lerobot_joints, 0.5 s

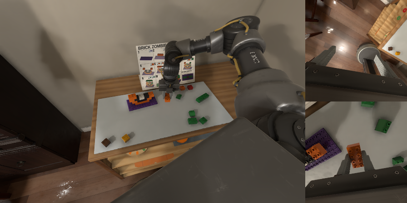R joints 101 47 -119 104 -68 2 -7, 499 -365 77, 0 0 -100, -48 -88 0, 31. L joints 146 40 -138 96 -81 39 132, 494 404 376, 0 0 -100, 0 -100 0, 110. Torso joints 688. Base. Head -30 50. Camera 116 -39 619, 56 -32 -77, -50 -87 0
{"right_j1.pos": 100.6, "right_j2.pos": 47.0, "right_j3.pos": -119.1, "right_j4.pos": 103.5, "right_j5.pos": -67.7, "right_j6.pos": 2.1, "right_j7.pos": -6.6, "right_grip.pos": 28, "left_j1.pos": 146.1, "left_j2.pos": 39.5, "left_j3.pos": -137.8, "left_j4.pos": 95.9, "left_j5.pos": -80.8, "left_j6.pos": 39.1, "left_j7.pos": 131.7, "left_grip.pos": 100, "t1.pos": 687.7, "forward.pos": 0.0, "left.pos": 0.0, "turn_left.pos": 0.0, "pan.pos": -30.0, "tilt.pos": 50.0}

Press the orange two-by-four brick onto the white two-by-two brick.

{"right_j1.pos": 102.4, "right_j2.pos": 33.4, "right_j3.pos": -115.2, "right_j4.pos": 94.0, "right_j5.pos": -71.2, "right_j6.pos": 9.0, "right_j7.pos": 39.5, "right_grip.pos": 0, "left_j1.pos": 146.4, "left_j2.pos": 39.2, "left_j3.pos": -138.0, "left_j4.pos": 95.3, "left_j5.pos": -81.2, "left_j6.pos": 39.6, "left_j7.pos": 131.0, "left_grip.pos": 100, "t1.pos": 683.5, "forward.pos": 0.0, "left.pos": 0.0, "turn_left.pos": 0.0, "pan.pos": -30.0, "tilt.pos": 50.0}
